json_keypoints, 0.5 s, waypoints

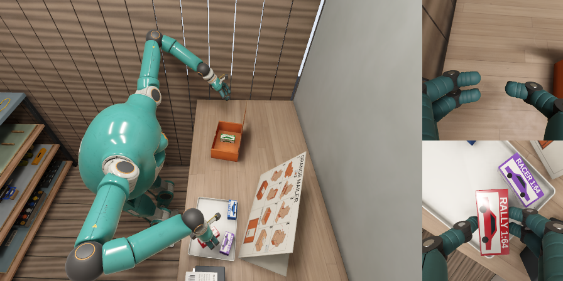R 390 -363 83, 19 13 -97, 63 -78 2, 33, tips 0 -25 145, 12 26 146, -12 26 146. L 479 459 133, 64 0 -77, 1 -100 1, 28, tips 0 23 130, 12 -22 130, -12 -22 130. Base. Camera 421 -687 1030, -3 66 -75, 100 4 -1
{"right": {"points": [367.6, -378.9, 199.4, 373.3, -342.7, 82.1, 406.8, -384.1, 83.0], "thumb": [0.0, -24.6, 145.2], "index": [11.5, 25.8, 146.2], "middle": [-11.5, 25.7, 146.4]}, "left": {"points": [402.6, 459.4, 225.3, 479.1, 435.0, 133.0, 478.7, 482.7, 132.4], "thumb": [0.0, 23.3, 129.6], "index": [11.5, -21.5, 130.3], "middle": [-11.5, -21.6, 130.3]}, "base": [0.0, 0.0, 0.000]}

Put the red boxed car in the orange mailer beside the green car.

{"right": {"points": [390.6, -193.9, 241.8, 408.3, -165.7, 125.0, 422.6, -201.3, 124.8], "thumb": [0.0, -17.0, 143.3], "index": [11.5, 19.3, 144.4], "middle": [-11.5, 18.1, 144.5]}, "left": {"points": [403.0, 459.5, 224.9, 479.4, 435.0, 132.6, 479.0, 482.8, 131.9], "thumb": [0.0, 23.8, 129.7], "index": [11.5, -21.4, 130.2], "middle": [-11.5, -22.3, 130.1]}}
